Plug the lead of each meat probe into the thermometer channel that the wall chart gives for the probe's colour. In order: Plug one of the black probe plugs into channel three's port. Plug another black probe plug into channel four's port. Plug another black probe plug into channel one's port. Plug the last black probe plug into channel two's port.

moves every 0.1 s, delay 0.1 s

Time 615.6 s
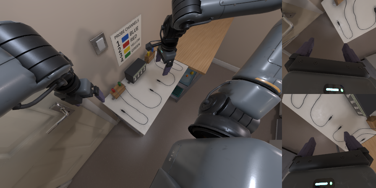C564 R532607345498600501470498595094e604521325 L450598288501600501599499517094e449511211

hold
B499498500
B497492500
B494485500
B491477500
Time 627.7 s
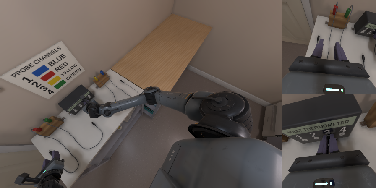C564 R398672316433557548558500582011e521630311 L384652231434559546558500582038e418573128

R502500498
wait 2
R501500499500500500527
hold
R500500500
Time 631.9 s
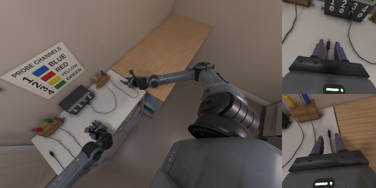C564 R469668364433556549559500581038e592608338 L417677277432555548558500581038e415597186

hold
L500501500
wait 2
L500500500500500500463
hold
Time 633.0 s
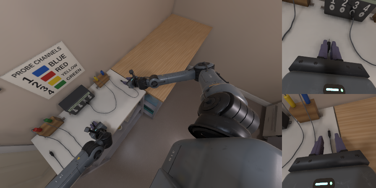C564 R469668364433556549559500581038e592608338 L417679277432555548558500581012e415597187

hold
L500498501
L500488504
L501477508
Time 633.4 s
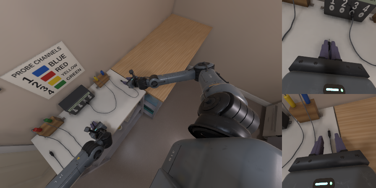C564 R469668364433556549559500581038e592608338 L417678278432555548558500581011e415597187

L501471516
L502471525
L503480535
L504491544
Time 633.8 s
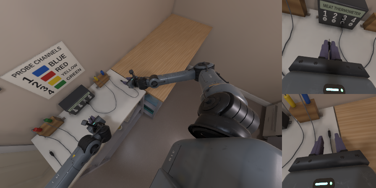C564 R469668364433556549559500581038e592608338 L417666287432555548558500581011e416603184

L504497548
L503499547
L499504544
L495509540
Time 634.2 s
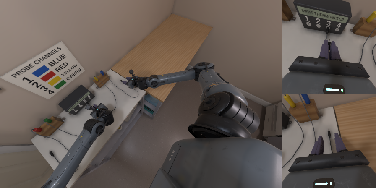C564 R469668364433556549559500581038e592608338 L418665307432555548558500582011e424607199

L489513530501501500500
L485515519
L487511509
L494505504
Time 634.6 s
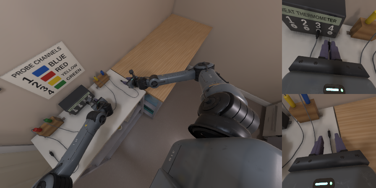C564 R469668364433556549559500581038e592608338 L413671319432555548558500581011e430607211

hold
L499501500
hold
L499500499
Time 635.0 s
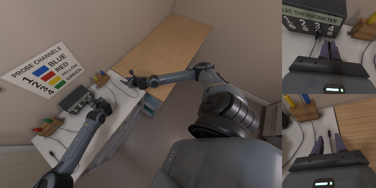C564 R469668364433556549559500581038e592608338 L412671320432555549558500581011e431606212

L499500500
L495499503
L490499507
L489499508
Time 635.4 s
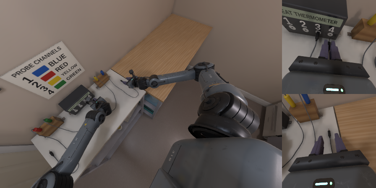C564 R469668364433556549559500581038e592608338 L411671320432555549558500581011e431606212

L491500507
L493500506
L493499505
L492499505
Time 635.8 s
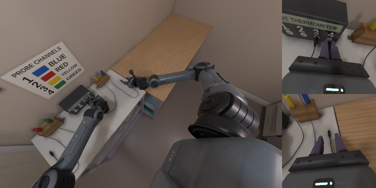C564 R469668364433556549559500581038e592608338 L407671323432555549558500581011e432605215

L490498505
L489497506
L489496506
L489496506
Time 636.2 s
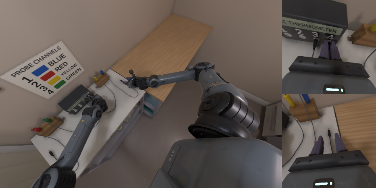C564 R469668364433556549559500581038e592608339 L405671325433556548559500581011e432605216

R498499502 L491496504501500501500e501502500
L497498500
L501500498
L502500497
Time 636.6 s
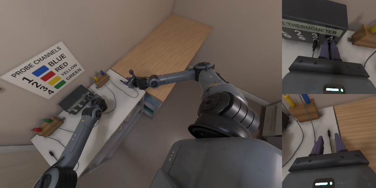C564 R469668364433556549559500581038e592608338 L404672325433556549559500581011e433606216

hold
hold
L501500498500499500527
L501500499
L500500499
